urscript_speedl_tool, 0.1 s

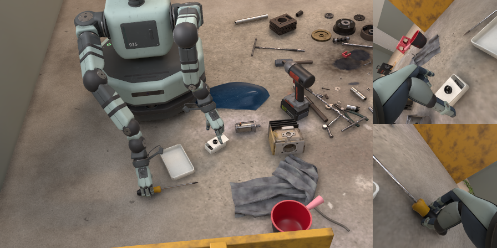R -259 1306 904, 4 99 -11, 15 -11 -98, 19, tips 13 13 105, 19 44 106, 4 45 104, -10 45 102. L 7 1248 1135, 0 100 1, -55 0 84, 59, tips 12 10 103, 13 -86 105, 5 -37 65, -8 -34 57. Camera 1323, -6 72 69, 100 9 0

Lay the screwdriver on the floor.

speedl(in_tool([0.000, 0.000, 0.000, 0.00, 0.00, 0.00]), a=5) # right
rq_move(243) # right
set_thumb([-0.018, -0.169, 0.054]) # right
set_index([0.019, 0.096, 0.050]) # right
set_middle([0.000, 0.026, 0.016]) # right
set_ring([-0.004, 0.018, 0.009]) # right
speedl(in_tool([0.000, 0.000, 0.000, 0.00, 0.00, 0.00]), a=5) # left
rq_move(81) # left
set_thumb([-0.001, -0.039, 0.011]) # left
set_index([-0.004, 0.048, 0.006]) # left
set_middle([0.000, 0.000, 0.000]) # left
set_ring([0.000, 0.000, 0.000]) # left
